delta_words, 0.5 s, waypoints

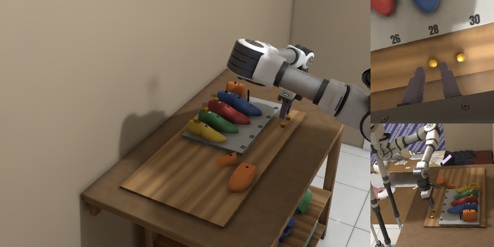R 313 857 1397, -15 99 9, 52 0 85, 26. Base. Camera 928, -2 54 84, 100 4 0

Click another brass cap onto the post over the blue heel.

R down 43 tipaway 0 B500500500
